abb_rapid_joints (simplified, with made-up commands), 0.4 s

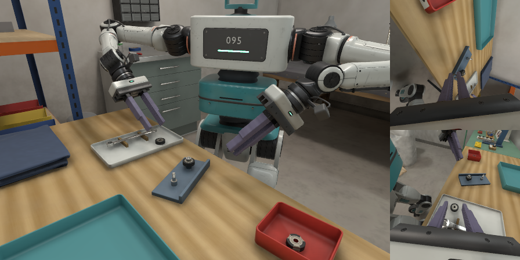R joints 57 99 -72 137 -60 39 -53, 328 -198 863, 25 70 -67, 95 -33 0, 44. L joints 79 66 -87 131 -99 40 109, 417 80 876, 32 -67 -67, 55 -45 71, 12. Torso joints 264. Base. Camera 964 186 1175, -85 -33 -42, -36 93 0
T_ROB_R: MoveAbsJ [56.7,99.0,-71.8,137.1,-60.1,39.0,-52.9], v10, fine, tool0;
T_ROB_R: g_MoveTo 44.3;
T_ROB_L: MoveAbsJ [79.3,66.1,-86.8,131.5,-98.5,40.0,108.8], v10, fine, tool0;
T_ROB_L: g_MoveTo 12.1;
Set_torso [263.6];
Set_base [0.0,0.0,0.0];

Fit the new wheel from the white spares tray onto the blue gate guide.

T_ROB_R: MoveAbsJ [56.6,94.5,-71.6,133.0,-58.2,43.1,-57.4], v50, fine, tool0;
T_ROB_L: MoveAbsJ [79.3,66.1,-86.8,131.4,-98.5,40.0,108.8], v10, fine, tool0;
T_ROB_L: g_MoveTo 9.1;
